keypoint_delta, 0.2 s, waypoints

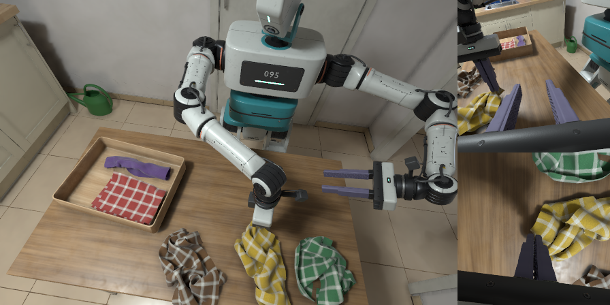R 148 710 257, 11 99 -2, -25 1 -97, 3. L 332 594 345, -85 43 30, 34 0 94, 46. Base. Camera 800, 5 80 59, 100 -6 0

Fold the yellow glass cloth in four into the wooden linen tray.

R490465509507498495509498504 L500500500500500500500500500 B500500500
